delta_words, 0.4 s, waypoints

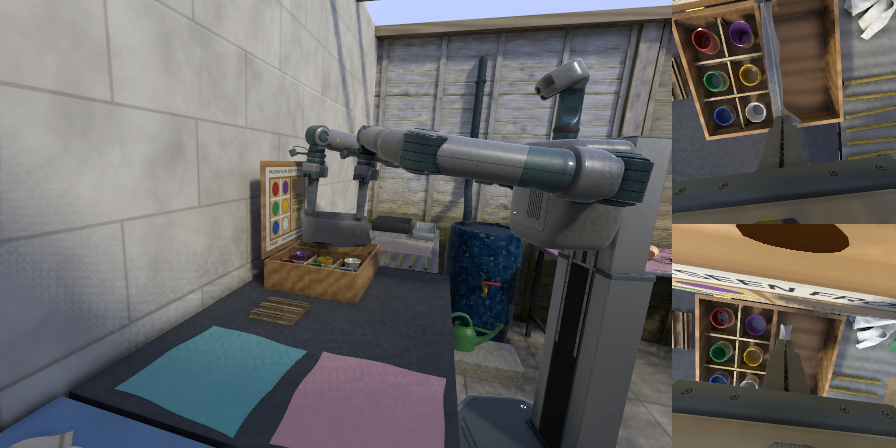R -82 183 1189, -7 100 2, 30 1 95, 2. L 90 183 1136, -6 100 2, 30 0 95, 2. Base. Camera 409, 1 19 98, 100 -4 0

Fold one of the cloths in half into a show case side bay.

R left 8 down 30 away 3 cw 1 close 2 L left 7 down 30 away 3 tipaway 0 close 2 B500500500
